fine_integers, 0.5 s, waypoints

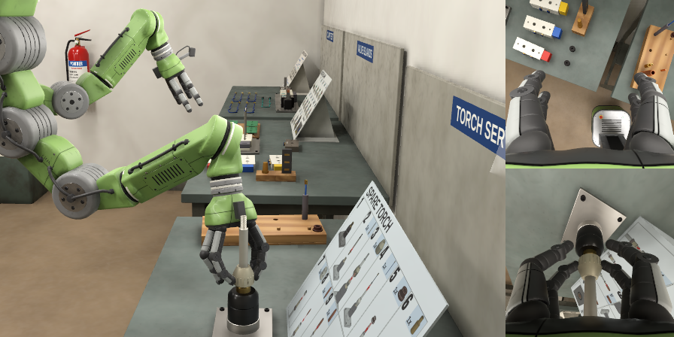R 464 -490 889, 5 -32 -95, 99 17 0, 47, tips 18 -31 146, 18 32 147, -18 23 147, -18 -24 146. L 535 273 1095, 46 0 -89, 0 -100 0, 126, tips 18 74 147, 18 -74 147, -18 -74 147, -18 74 147. Base. Camera 177 -1447 1363, 30 92 -26, 95 -31 1
46421,-48997,88922,18538,21971,-3064,4659,1842,-3102,14647,1842,3157,14689,-1842,2332,14668,-1842,-2387,14619,53534,27336,109540,-30506,70,-7430,12610,1842,7398,14659,1842,-7405,14655,-1842,-7406,14655,-1842,7402,14657,0,0,0

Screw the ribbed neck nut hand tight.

47676,-49229,88979,25499,14744,-4289,4575,1842,-3084,14644,1842,3067,14682,-1842,634,14047,-1842,-794,14063,53537,27305,109543,-30511,69,-7448,12610,1842,7402,14656,1842,-7410,14652,-1842,-7410,14652,-1842,7410,14652,-13,10,1
